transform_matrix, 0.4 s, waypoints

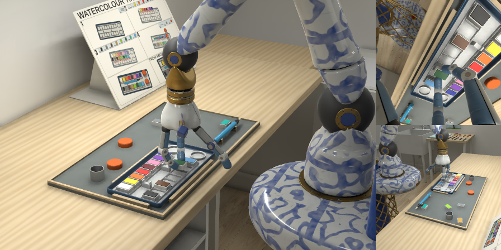R 397 64 48, 0 0 -100, 100 0 0, 82, tips 0 -112 126, 16 7 147, -16 8 147. Base. Camera -178 1164 716, 41 -81 -42, -89 -45 0
matrix: 0.003 1.000 -0.003 0.397 1.000 -0.003 -0.004 0.064 -0.004 -0.003 -1.000 0.048; gripper: 0.082; thumb: 0.000 -0.112 0.126; index: 0.016 0.007 0.147; middle: -0.016 0.008 0.147
base: 0.000 0.000 0.000

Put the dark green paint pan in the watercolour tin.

matrix: 0.062 0.998 -0.003 0.396 0.998 -0.062 -0.004 0.065 -0.005 -0.003 -1.000 0.038; gripper: 0.067; index: 0.007 0.006 0.144; middle: -0.008 0.007 0.144
